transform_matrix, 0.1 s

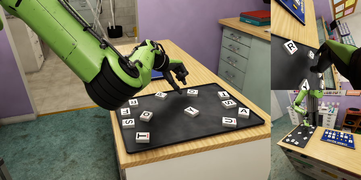R 437 -482 950, 4 -52 -85, 99 -8 10, 30, tips 15 16 124, 15 78 126, 7 43 74, -10 40 66. Base. Camera -300 -601 1344, 81 34 -48, 35 -93 -7
matrix: 0.119 0.992 0.040 0.437 0.850 -0.081 -0.521 -0.482 -0.514 0.096 -0.853 0.950; gripper: 0.030; thumb: 0.015 0.016 0.124; index: 0.015 0.078 0.126; middle: 0.007 0.043 0.074; ring: -0.010 0.040 0.066
base: 0.000 0.000 0.000

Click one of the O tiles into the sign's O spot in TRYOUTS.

matrix: 0.157 0.987 0.019 0.394 0.863 -0.128 -0.488 -0.493 -0.480 0.093 -0.872 0.949; middle: 0.007 0.043 0.073
